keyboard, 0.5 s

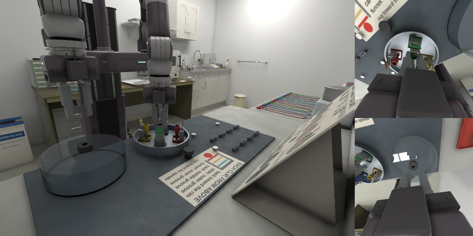R -227 128 383, 0 100 0, -70 0 -71, 28. L -49 206 515, 0 100 0, -100 0 0, 18. Base. Camera 1129, 1 34 94, 100 -3 0

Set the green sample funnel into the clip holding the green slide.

L> d1 f22 x4
